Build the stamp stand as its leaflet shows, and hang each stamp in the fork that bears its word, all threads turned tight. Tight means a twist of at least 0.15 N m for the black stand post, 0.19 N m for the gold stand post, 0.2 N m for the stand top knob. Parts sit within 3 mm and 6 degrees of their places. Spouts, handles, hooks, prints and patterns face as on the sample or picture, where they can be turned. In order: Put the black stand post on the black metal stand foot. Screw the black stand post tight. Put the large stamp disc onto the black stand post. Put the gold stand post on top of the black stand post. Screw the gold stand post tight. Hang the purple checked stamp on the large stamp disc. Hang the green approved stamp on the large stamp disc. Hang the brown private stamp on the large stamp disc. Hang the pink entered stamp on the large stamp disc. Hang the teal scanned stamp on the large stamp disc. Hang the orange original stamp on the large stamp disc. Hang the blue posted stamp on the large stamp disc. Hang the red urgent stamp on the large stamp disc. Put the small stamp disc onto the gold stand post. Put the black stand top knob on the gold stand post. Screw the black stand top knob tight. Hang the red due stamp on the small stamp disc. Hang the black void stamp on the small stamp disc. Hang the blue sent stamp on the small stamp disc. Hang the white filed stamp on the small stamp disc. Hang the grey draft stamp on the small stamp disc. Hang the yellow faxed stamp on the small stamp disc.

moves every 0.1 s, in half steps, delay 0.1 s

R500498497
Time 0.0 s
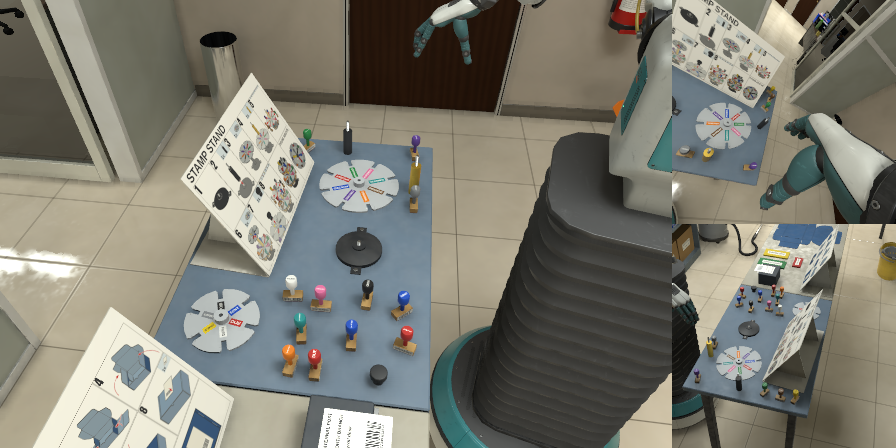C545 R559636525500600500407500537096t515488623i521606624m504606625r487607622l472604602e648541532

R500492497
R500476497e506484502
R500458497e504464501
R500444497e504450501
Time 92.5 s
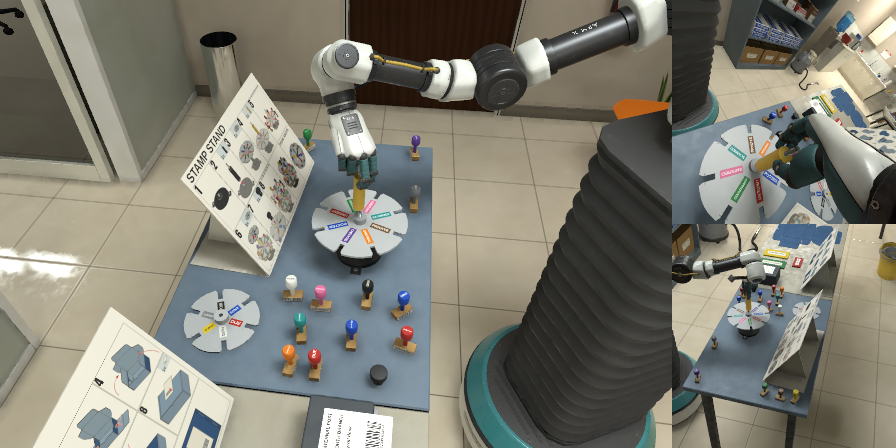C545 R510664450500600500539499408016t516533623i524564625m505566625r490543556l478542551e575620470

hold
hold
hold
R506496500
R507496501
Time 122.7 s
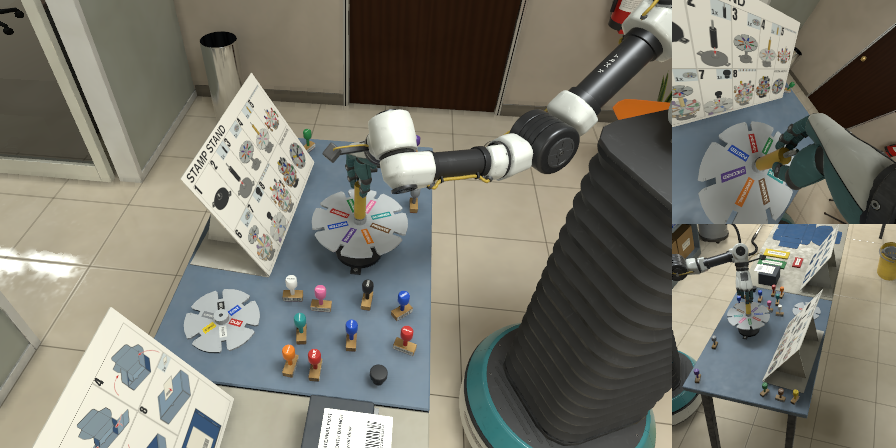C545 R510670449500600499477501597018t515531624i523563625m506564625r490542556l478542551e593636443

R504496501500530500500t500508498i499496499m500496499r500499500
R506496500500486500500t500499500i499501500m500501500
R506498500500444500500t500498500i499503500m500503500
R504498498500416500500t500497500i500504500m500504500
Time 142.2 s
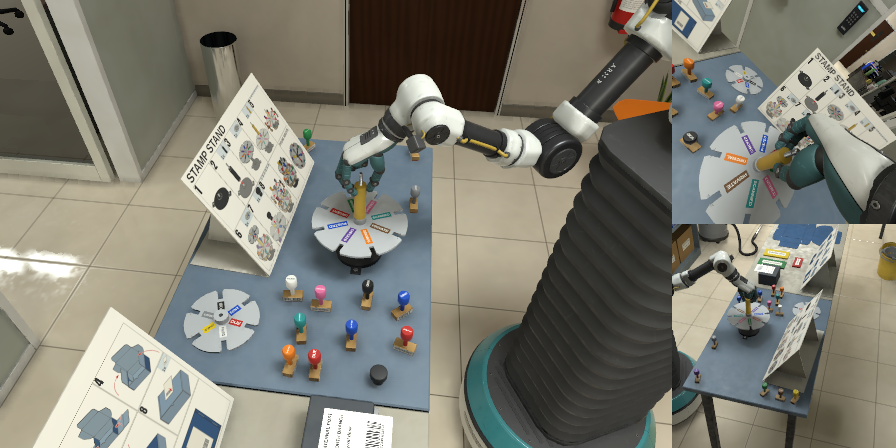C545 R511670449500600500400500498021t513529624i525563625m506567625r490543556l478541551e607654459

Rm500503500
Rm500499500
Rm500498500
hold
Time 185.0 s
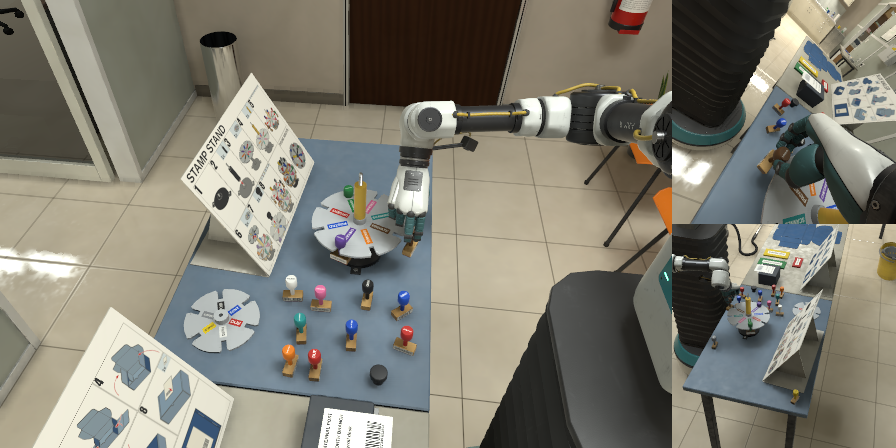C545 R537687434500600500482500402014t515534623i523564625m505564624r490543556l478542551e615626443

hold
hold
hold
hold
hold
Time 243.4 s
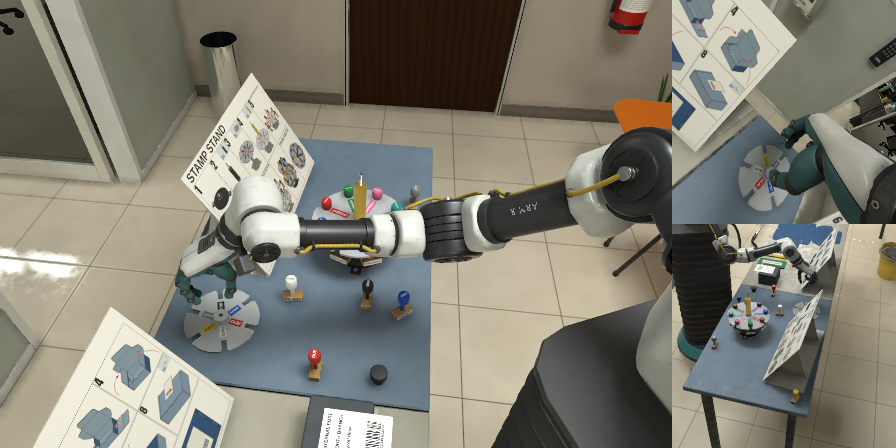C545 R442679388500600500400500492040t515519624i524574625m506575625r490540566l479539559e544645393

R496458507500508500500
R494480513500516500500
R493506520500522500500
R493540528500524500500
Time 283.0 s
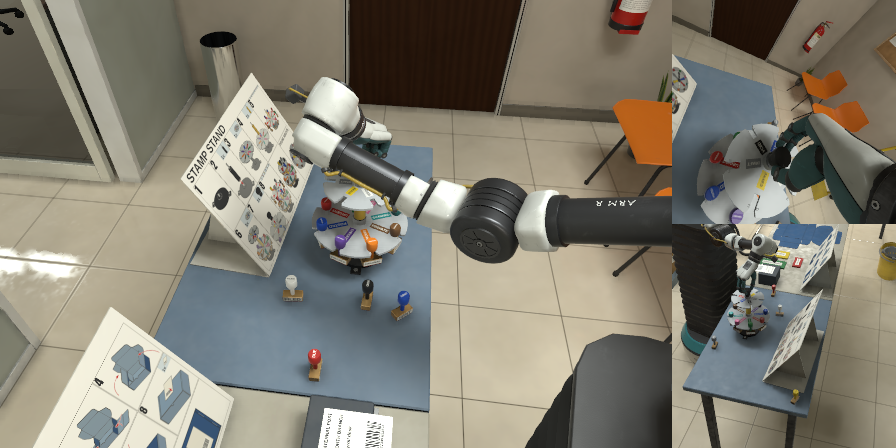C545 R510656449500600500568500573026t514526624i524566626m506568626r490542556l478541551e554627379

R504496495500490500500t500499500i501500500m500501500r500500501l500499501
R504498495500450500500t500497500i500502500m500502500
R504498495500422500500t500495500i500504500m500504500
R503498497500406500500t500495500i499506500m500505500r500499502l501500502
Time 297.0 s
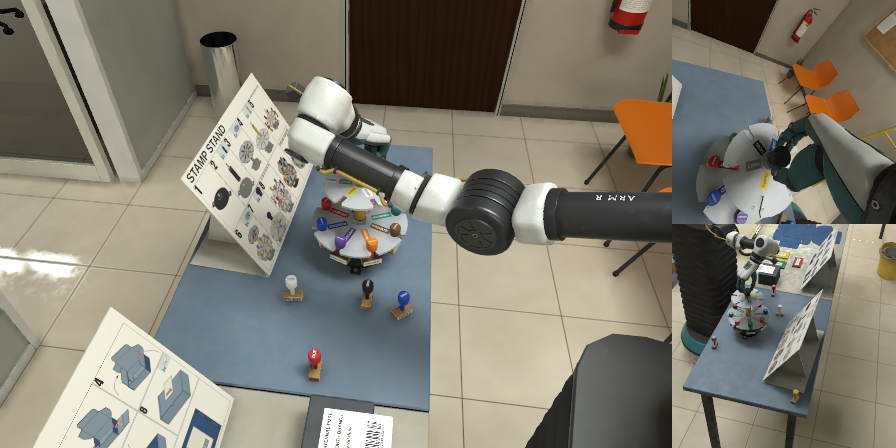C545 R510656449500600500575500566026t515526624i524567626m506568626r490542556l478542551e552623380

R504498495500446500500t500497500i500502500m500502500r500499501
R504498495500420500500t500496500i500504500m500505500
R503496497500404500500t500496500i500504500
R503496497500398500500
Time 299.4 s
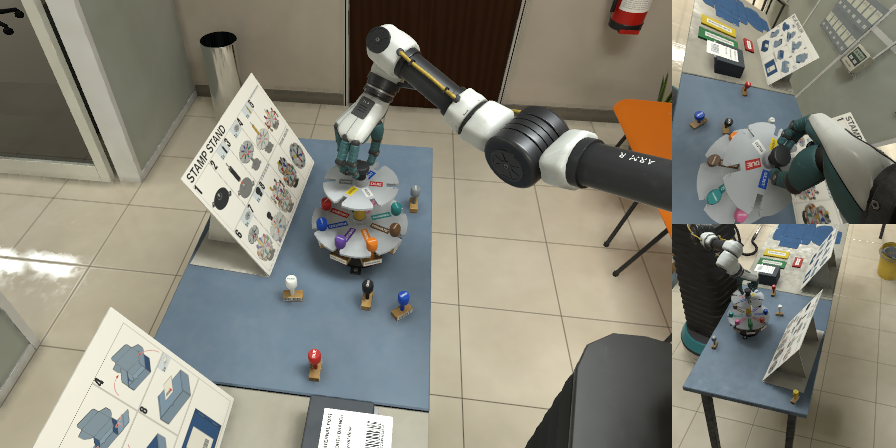C545 R510656450500600499428500431037t515521624i524573625m506573625r490541565l479539560e570613404

R503498497502520501500t500503500i500498500m500497500
R503498497502542501500t500505500i500495500m500495500
R505498497501562498500t500505500m500495500
R505494494500576500500t500505500i500501500m500495500
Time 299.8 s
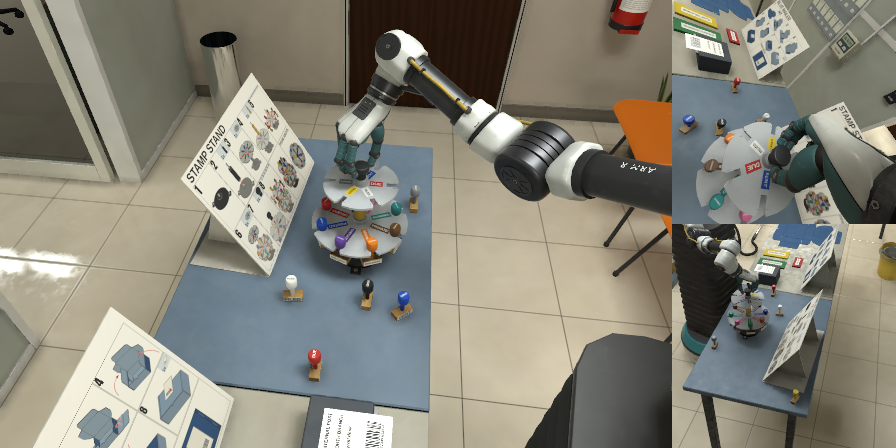C545 R510657450500600500416500445031t515524624i524570625m506570626r490541565l479539560e575620404

R502496494500586500500t500503499i500498499m500497499
R502496494500598500500t501515496i499491498m500492497r500500498l500500498
R501496496500604500500t503526491i498486497m499485494r500500497l500500497
R501496496499606502500t503529489i498485496m499483493l501500497
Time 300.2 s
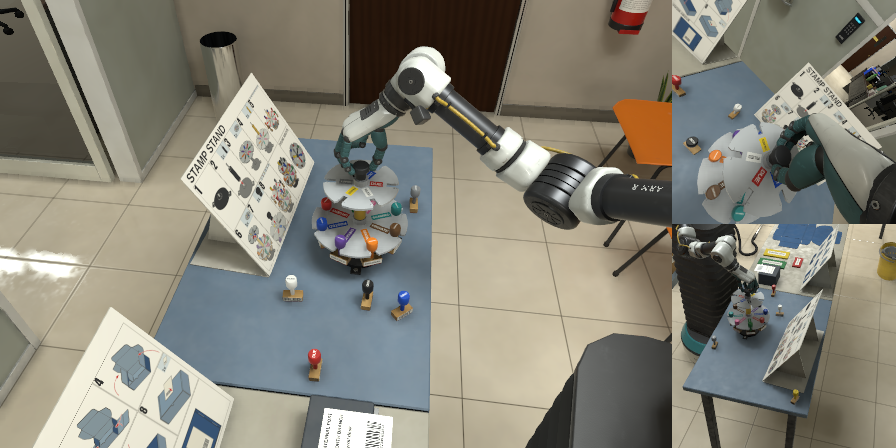C545 R511657449501600500400501503026t515528624i524569625m507570626r490541564l479539558e589633402

R501496496500608503500t504529489i498484496m499481493r500500497l501501497
R500496497500608500500r500500497
R500496497501606498500i498484495l500500498
R500498497501608498500t503526490i498485495m500484493r499500497l500500498
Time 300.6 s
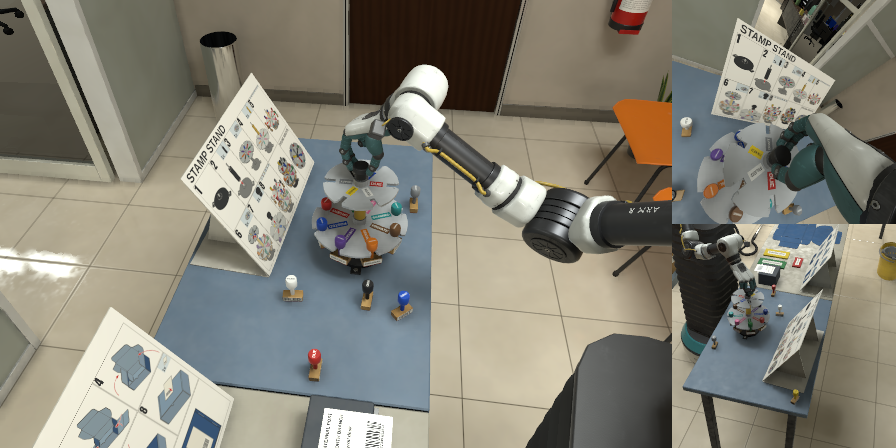C545 R510657449500600499427500569025t516528624i524568625m506568626r491541560l479540555e588643393

R500498497501608498500t502523492i498488496m500487494l500500498
R501498498498606499500t502520494i498490498m499488496r500501497l500501498
R501496498498606499500t502518495i499491498m499489496l500501498
R501496498500606497500
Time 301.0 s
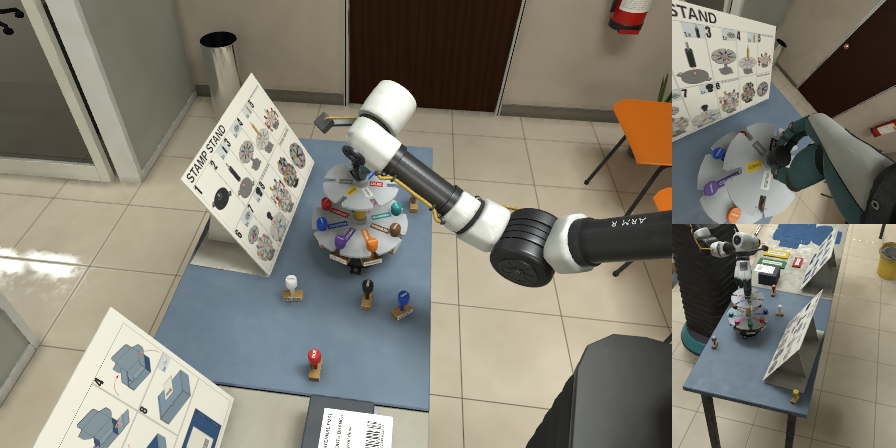C545 R510657449499600499492501600026t516527624i524568625m506568626r490541557l479540552e572644381

R503498497501606498500t501517495i499491498m500490496r499501499l500501499
R503498497501602498500i499492498
R503498497501590498500t501518495r500502499
R503496497500572500500t501520494i498491497m500489496
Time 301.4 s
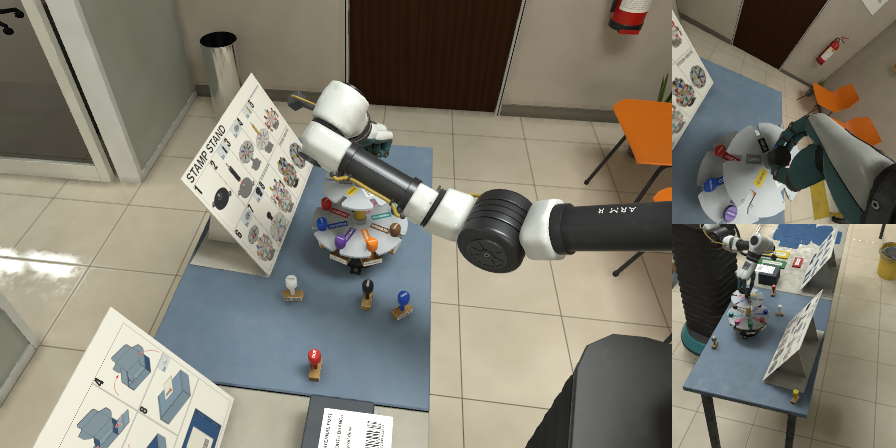C545 R510657449500600500558500581026t516527624i524568625m506568626r490542556l478541551e557631379

R503496497500534500500t501509498i499496499m500495498r500501500
R503496497500488500500t500499500i500501500m499500500r500499500
R503496497500448500500t500498500i500502500m500502500
R503498497500422500500t500496500i500504500m500504500
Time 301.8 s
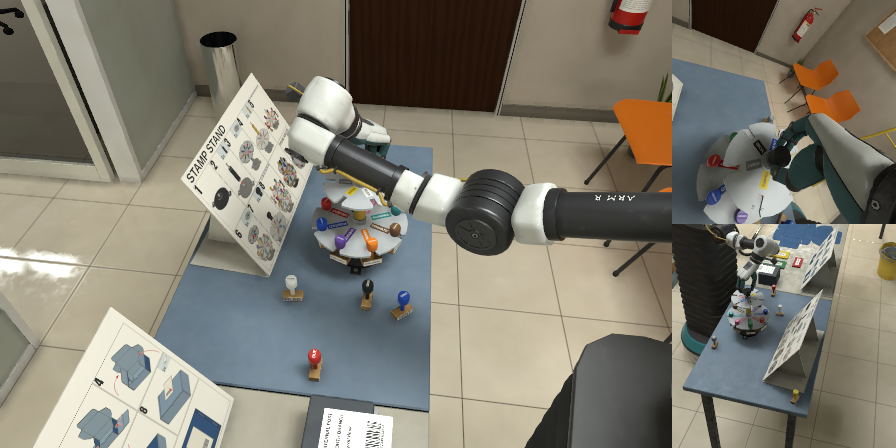C545 R510657449500600500569500572028t516525624i524569625m506569626r490543556l478542551e552623380

R503498497500408500500i500504500m500504500
R503496497500400500500m500503500
R503496497502396501500t499498500i500501500r500499502l500499504
R503496497502394501500r500498506l500499503
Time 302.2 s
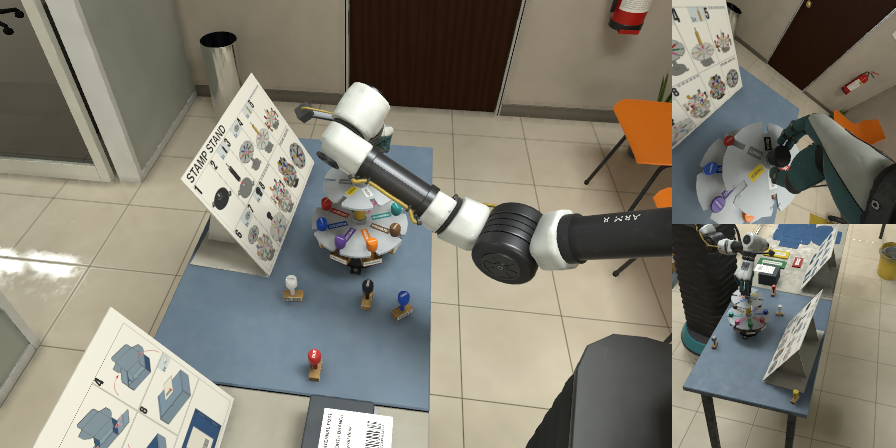C545 R510657449500600499513501599036t516522624i524573625m506573626r490542556l478541551e564638379

R503496497502392501500r500499505l501498506
R503494497500392500500l500500503
R503494497500394500500r500500502l500500503
R503496497500394500500r500500502
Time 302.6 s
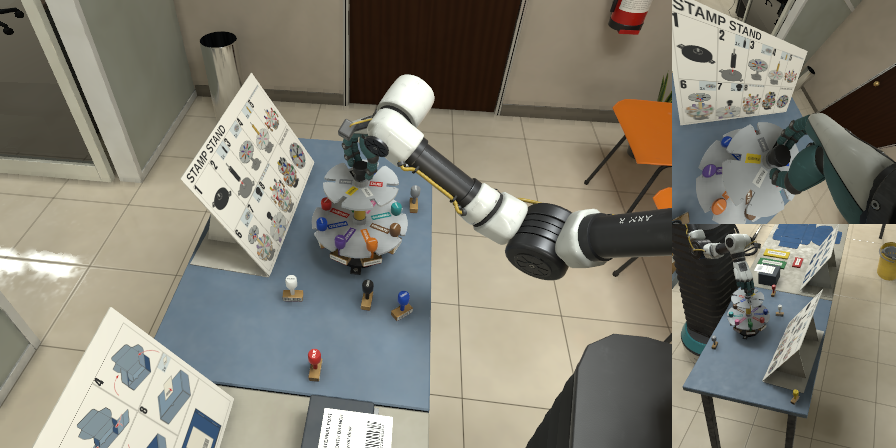C545 R510657449501600500443500582037t515521624i524573625m506573626r490541562l478540557e580645386

R501496498499394502500m500499500r500500502
R501496498499394502500r500500502l501500501
R501494498499396502500r500500502
R501496498499394502500r500500502
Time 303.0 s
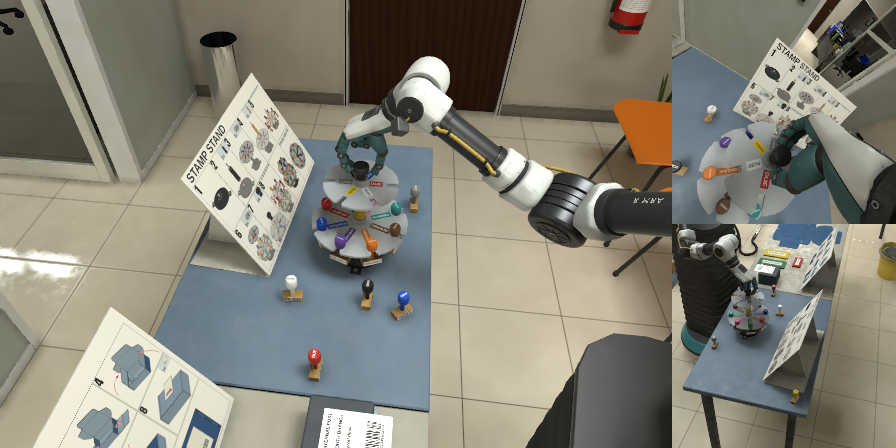C545 R511657449501600501403501524037t515521624i524573625m506573626r490540564l479540558e591640398

R502496501499398502500l500499501
R500494500499406502500
R500494500500416500500
R500494497500430500500
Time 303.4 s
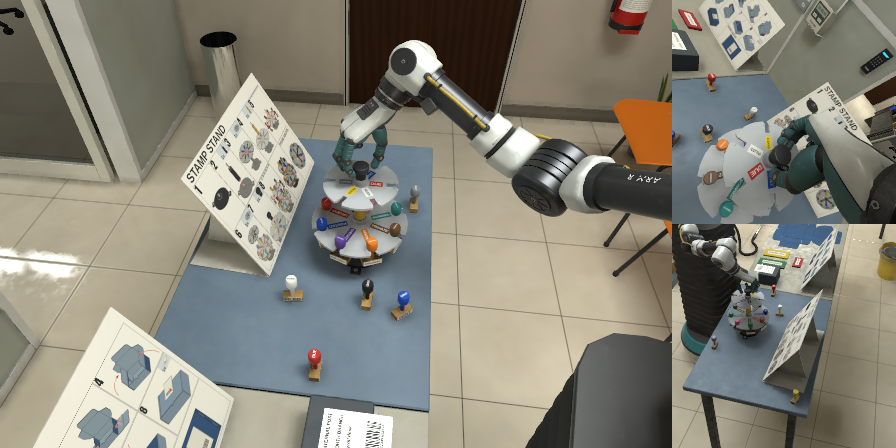C545 R510657450500600500409500458037t515521624i524573625m506573626r490540566l479539559e584628404

R501494496500444500500
R502496494500468500500
hold
hold
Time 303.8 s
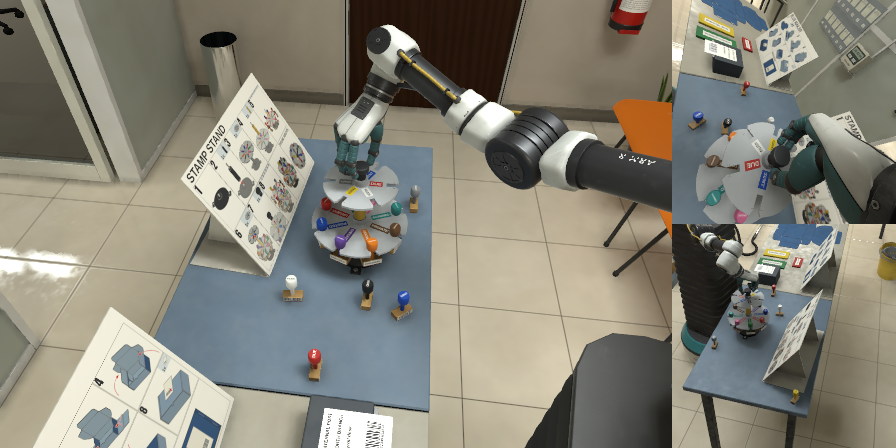C545 R510657450500600499427500431037t515521624i524573625m506573626r490540566l479539560e571613404

R504494495
hold
hold
R501496496502502501500t500501500i500499500m500498500
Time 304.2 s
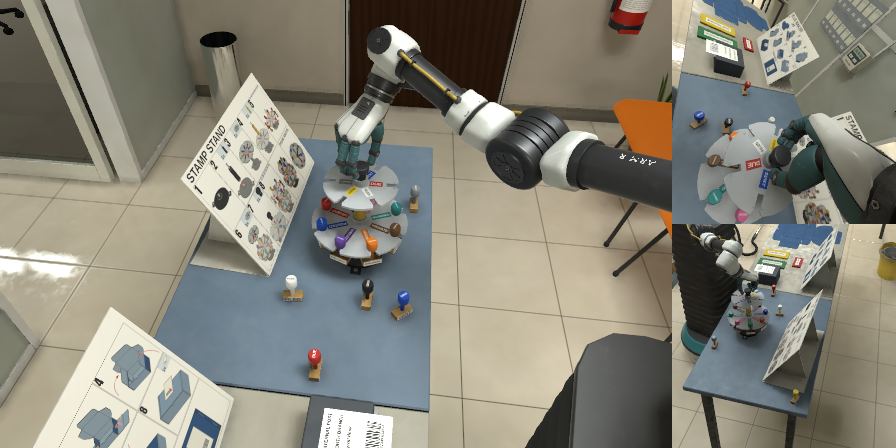C545 R510657450500600500427500431037t515521624i524573625m506573626r490540566l479539560e570613404

R503496497502520501500t500505500i500495500m500494500
R504496495500542500500
R507498495500564500500t500504500i500495500m500496500
R505496497500576500500t500501500i499499500m500498499
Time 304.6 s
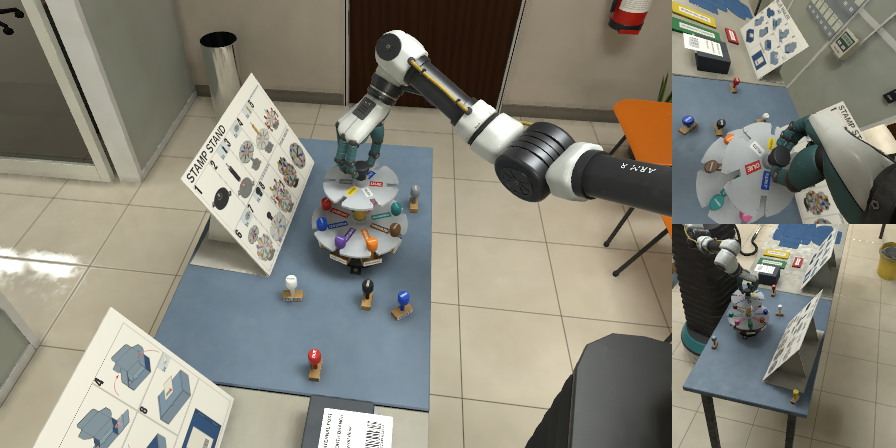C545 R510657450500600500416500446029t515525624i524569625m506569626r490540566l479539560e576620404

R504498495500590500500t501513497i499494499m500491497r500500499l500500499
R501498496500600500500t502524492i498488496m499486494r500500497l501500497
R501498496500606500500t503530489i498484495m499482493
R501498496500606500500t503528489r500500497l501501497
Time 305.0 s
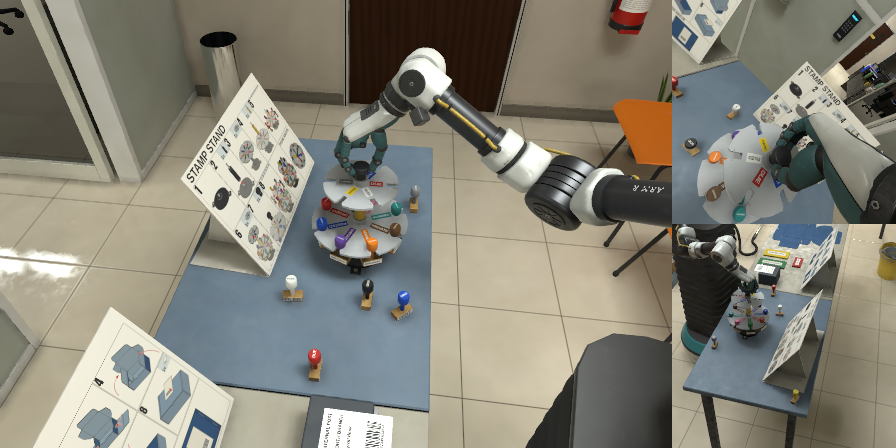C545 R510657449500600500400501505025t515528624i524568625m506569626r490540564l479539558e590634402

R500496497500606500500t503529489i498484495m500481493r500500497
R500496497500608500500t503528490m500482493l500500498
R501496498500606500500t503526491i498486496r500500497l500500498
R503498497500608500500t502523492i497488496m499485494l500500498
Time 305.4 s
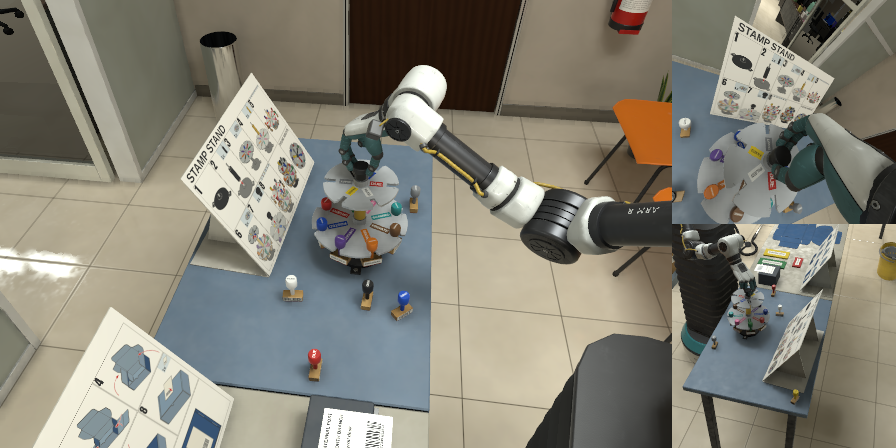C545 R510657449500600499429500570025t515528624i525567625m507568626r490540561l479540555e587643392

R503498497501608498500t502520494i498490497m499487495r500501497l500501498
R501498498501606498500t501517495i498491498m499488496l500501498
R501496498500606497500t501515496i498491498
R501498498500606497500m500489496r499501499l500501499
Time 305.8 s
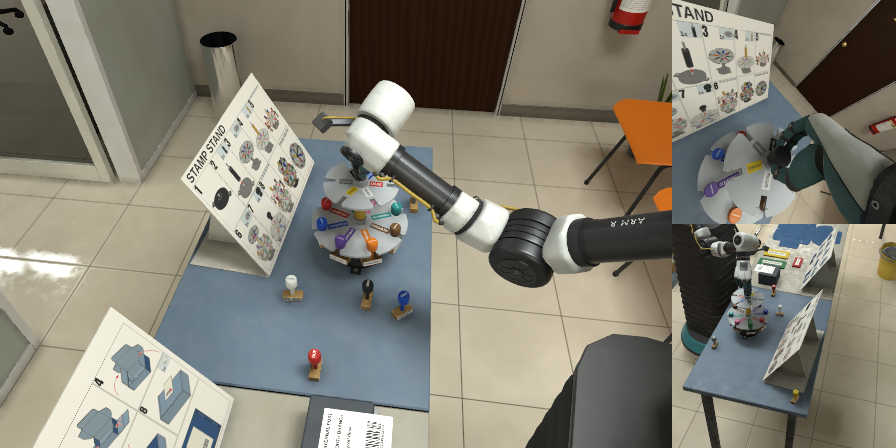C545 R510657449499600499494501600025t515527624i524567625m506568626r491541557l479541552e572643381

R503498497501604498500t501517495r499501499l500501499
R503498497501600498500t501519494m500488496
R503496497500588500500t501520494i499490498r500501499
R503496497500568500500t501519494m499489496
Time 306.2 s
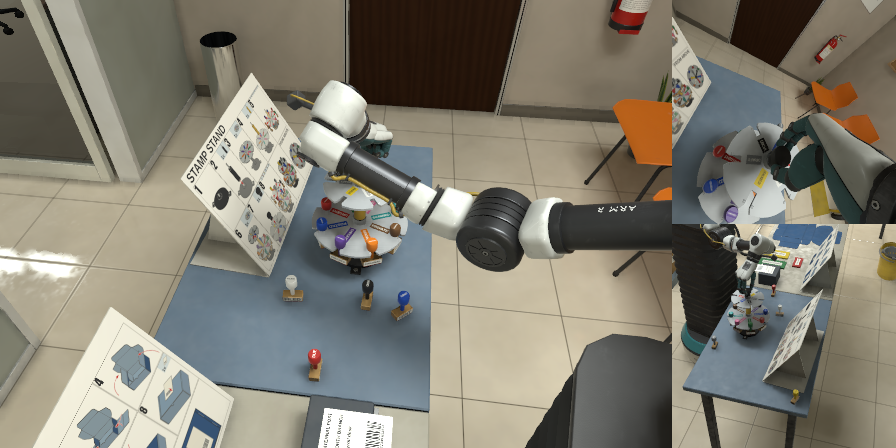C545 R510657449500600500560500580026t516527624i524567625m507568626r490542556l478542551e557631379

R503496497500528500500t500509498i499496499m500495498
R504496495500484500500t500499500i499501500m500501500r500499500
R504498495500446500500t500497500i499503500m500503500
R504498495500422500500t500496500i500504500m500504500
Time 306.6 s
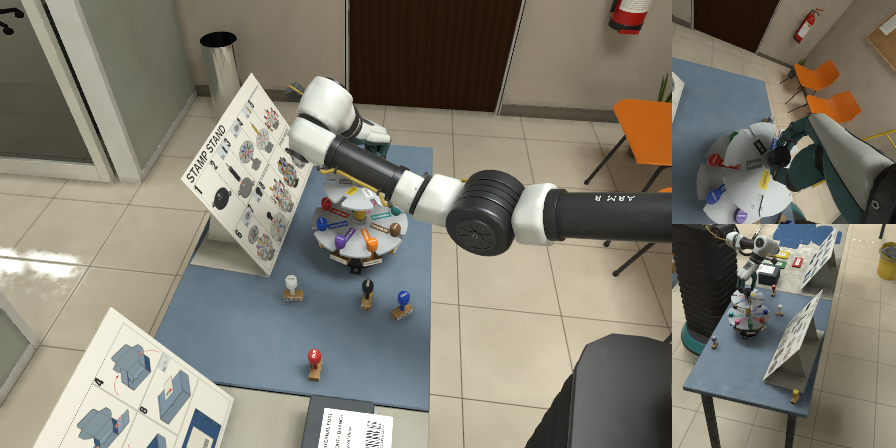C545 R510657449500600500568500573028t516525624i524569626m507569626r490542556l478542551e552623380

R503496497500406500500t499497500
R503496497502398501500m500502500
R501496498502394501500t499498500r500499502l500499504
R503496497502394501500r500499506l500499503
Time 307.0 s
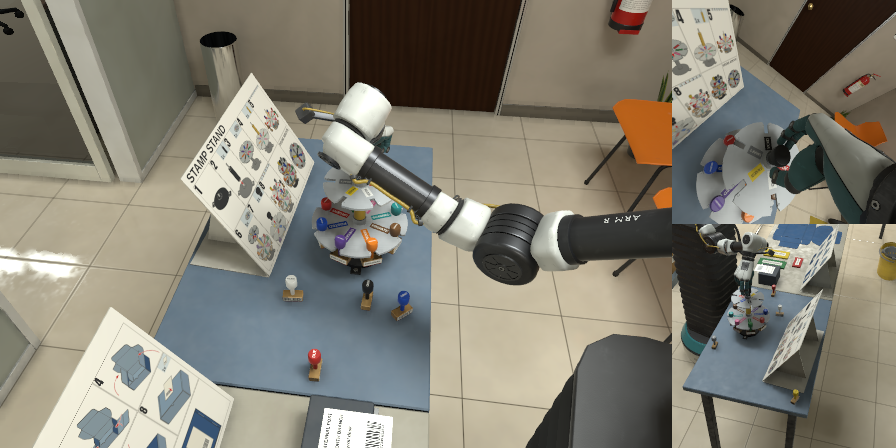C545 R510657449500600500511500599035t516522624i524572626m507573626r490541556l478542551e564639379

R503494497500392500500r500499505l501498506
R503496497500394500500
R501494498500394500500m500500499r500500502l500500503
R501496498500394500500r500500502l500500502
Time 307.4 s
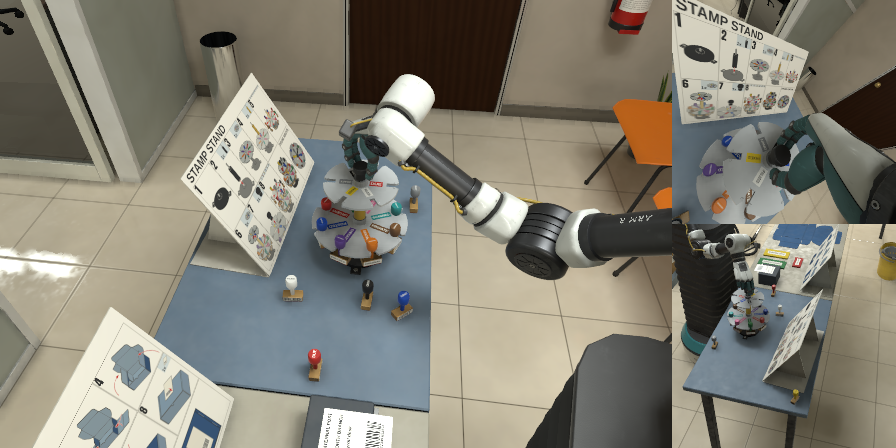C545 R510657449501600500442500581037t515521624i524572626m507573626r490540562l479539557e580645386

R501494498499394502500r500500502
R501496498499394502500r500500502
R503494500499394502500r500500502l500500501
R503496500499394502500r500500502
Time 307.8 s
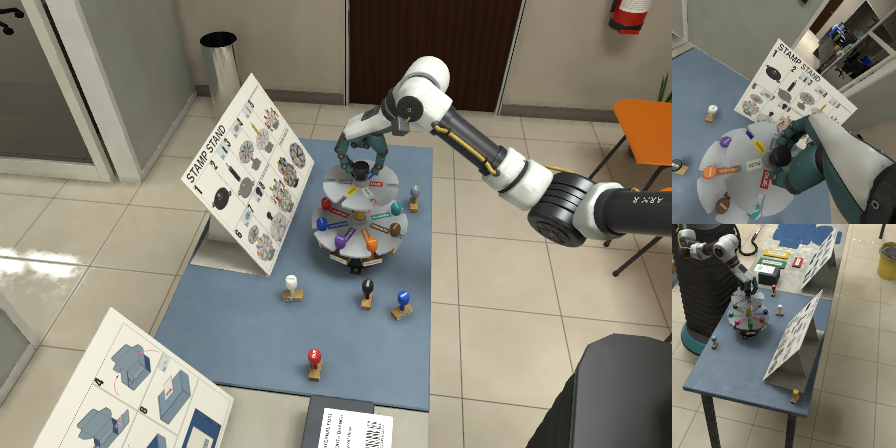C545 R510657449501600501402501522037t515521624i524572626m507573625r490540565l479539559e591639398

R502494501499400502500
R500496500499410502500
R500494497499418502500
R501496496500430500500
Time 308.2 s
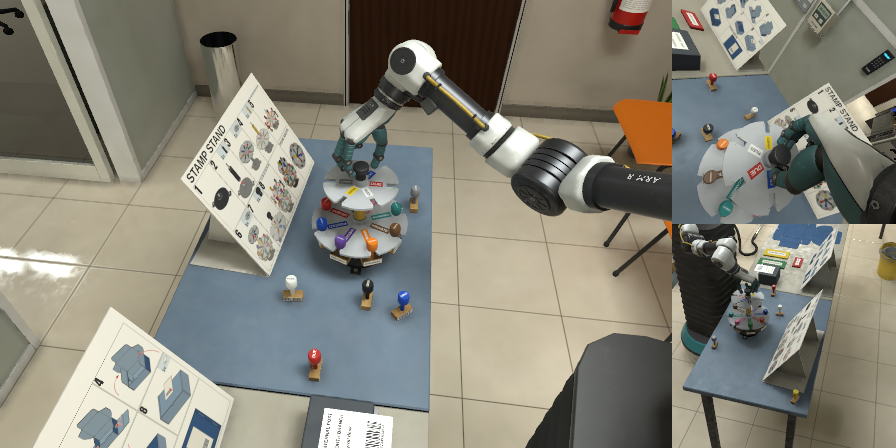C545 R511657450500600500410500457037t515521624i524572626m507573625r490540566l478539560e583627404

R501494496500446500500
R502494494500470500500
R504494495
hold
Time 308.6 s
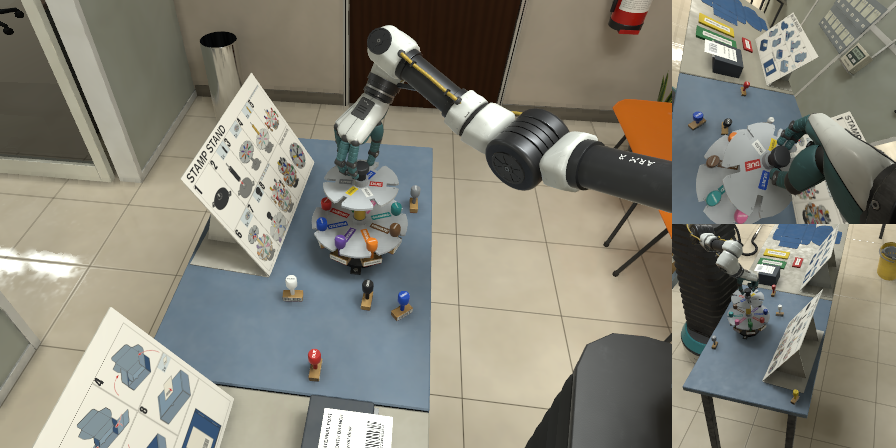C545 R510657449500600499427500431037t515521624i524572626m507573625r490540566l478539560e571614404

hold
R503496497500520500500t500502500i500497499m500498500
R501496496501542498500t500505500i500494499m500496500
R504498495501564498500i500495500m500496500
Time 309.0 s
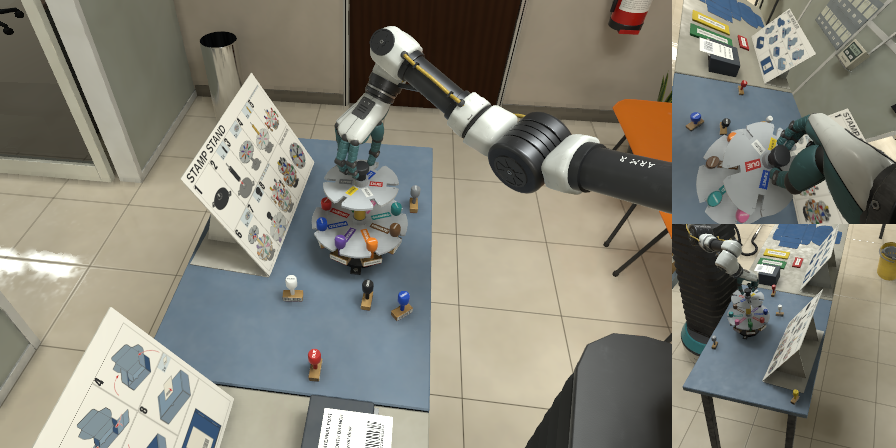C545 R510657450500600500422500438034t515522624i524571625m507572625r490540566l478539560e572615404

R504494495502574501500t500504500i500501500m500496500
R504496495500586503500t500499500i499500500m499500500
R503496497500598500500t501512497i499493498m499494498r500500498l501500499
R501498496500602500500t502524493i498487497m499488496r500500497l501500497
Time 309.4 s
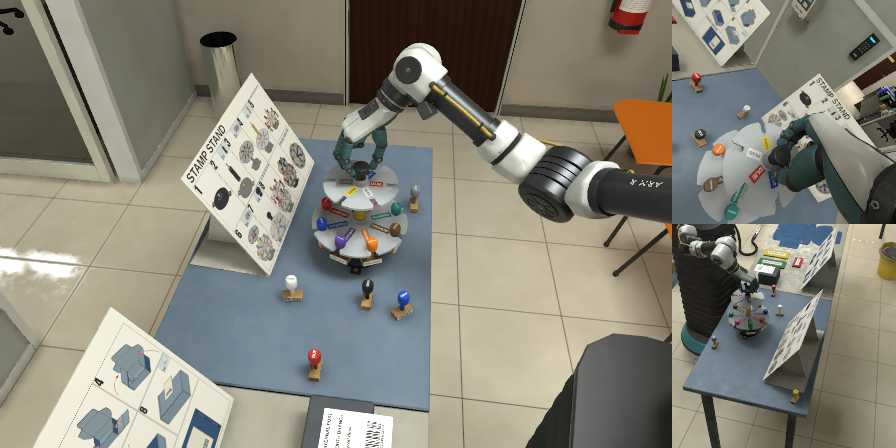C545 R511657449500600500401500486029t515525624i524570625m506570625r490540566l478539560e587631403

R500498494500606500500t503529489i498484495m500484494r500500497
R500496494499608502500i498484495r500500497l501500497
R500496497499608502500t503529489i498483495m500484494r500500497
R500496497500606500500r500500497l500500498
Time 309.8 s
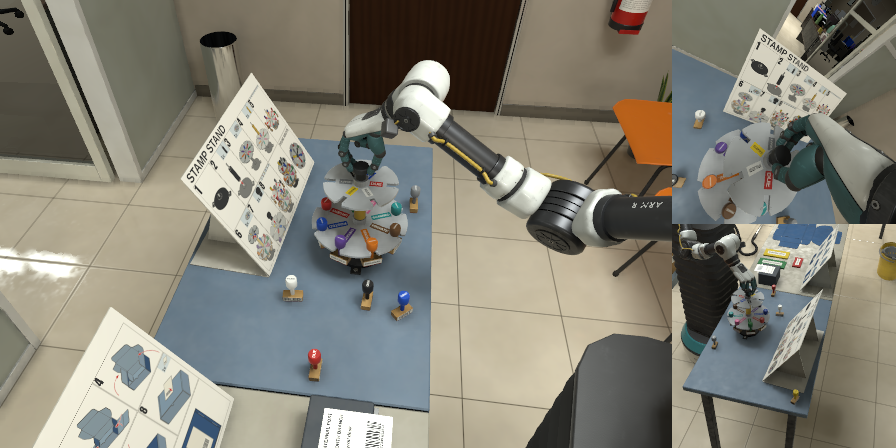C545 R511657449500600499416500555024t515529624i525568625m506569625r490540562l479539556e590642396

R500496497501606498500r500500497l500500498
R500496497501606498500t503527490i497485496m499485495l500500498
R501496498501606498500t504524491i497487496m499486495r500501497l500501498
R501498498501608498500t505522493i497488497m499487496l500501498
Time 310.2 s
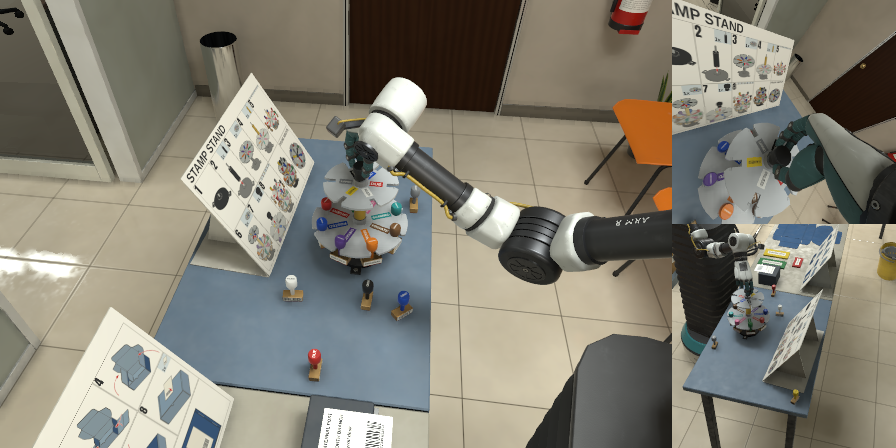C545 R510657449499600499474500597024t513529624i525567625m506569625r491540559l479540553e576645383

R503498500500606497500t506519494i497490497m500488496
R504496498501590498500t508518495i497491498m500489496r499501499l500501499
R503496497502480501500t510517495m500490496l500501499
Rr499502499
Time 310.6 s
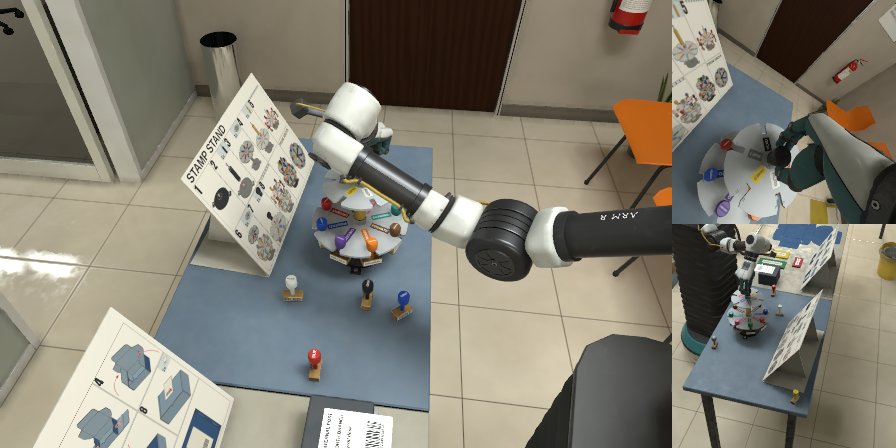C545 R509657449500600500535500594025t509528623i525567625m507569625r490541557l478541552e561636378

Rt512518495
Rt506518495m499492498
hold
Rt505524492i498487496m500490496
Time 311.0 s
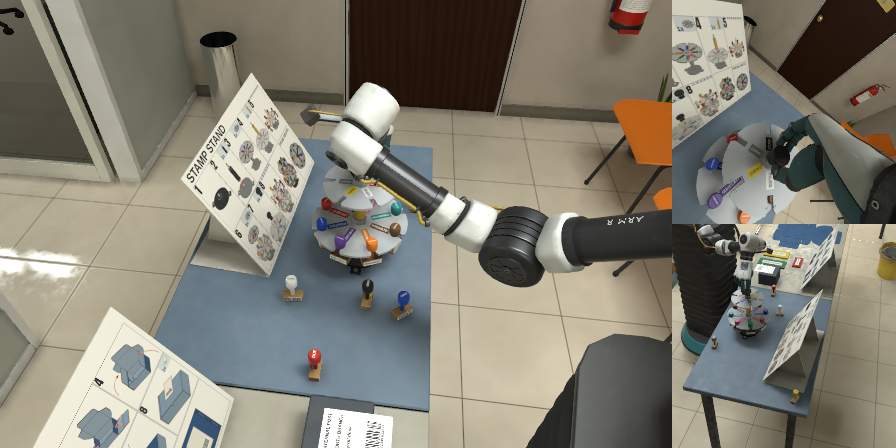C545 R510657449499600500510500599025t515527624i524568626m506567625r490543556l478542551e566640379

R497498497498506499500t507530489i498484495m500487495
R497498497500514497500t507530488m500486494
R497498497501524498500t507531488i497484495
R497498497500532500500
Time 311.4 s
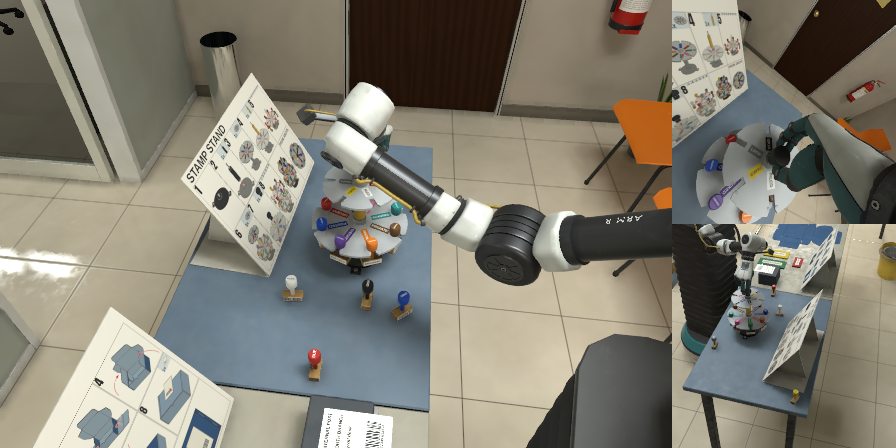C545 R510657449501600500516500599024t513528624i525567625m506567625r490543556l478542551e565639379

R498498499500534500500
R498498499500534500500t511530488
R500498497500528500500
R503496497500500500500t515531488
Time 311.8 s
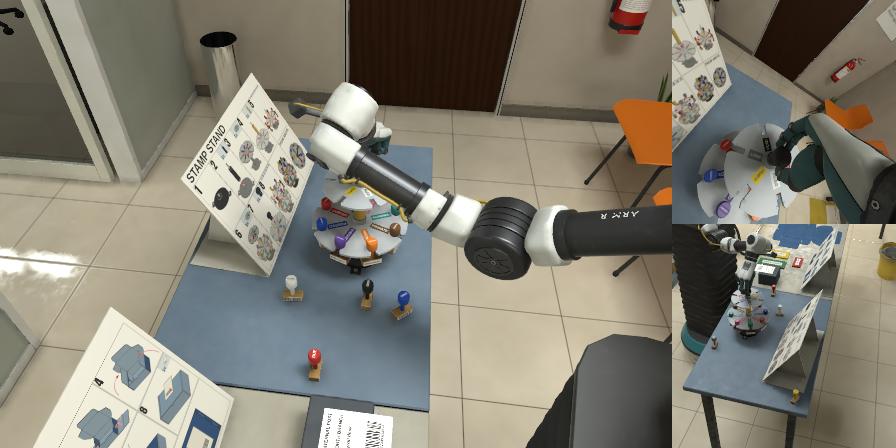C545 R509657449501600500537500593024t509528623i524566625m506569625r490543556l478542551e560635378

R503496497
Rt517531488m499484494
hold
hold
